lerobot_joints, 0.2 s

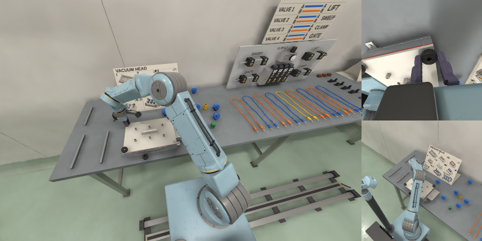R joints -21 48 32 79 -46 71 -50, 525 383 82, 0 1 -100, 100 -3 0, 28. Torso joints 500. Base. Camera 16 168 625, 65 -14 -75, -21 -98 0
{"j1.pos": -21.5, "j2.pos": 47.5, "j3.pos": 32.0, "j4.pos": 79.1, "j5.pos": -46.2, "j6.pos": 71.1, "j7.pos": -49.8, "grip.pos": 40, "t1.pos": 499.9, "forward.pos": 0.0, "left.pos": 0.0, "turn_left.pos": 0.0}

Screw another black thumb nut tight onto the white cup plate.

{"j1.pos": -25.1, "j2.pos": 47.2, "j3.pos": 26.3, "j4.pos": 77.6, "j5.pos": -41.2, "j6.pos": 70.7, "j7.pos": -26.1, "grip.pos": 26, "t1.pos": 499.7, "forward.pos": 0.0, "left.pos": 0.2, "turn_left.pos": 0.0}
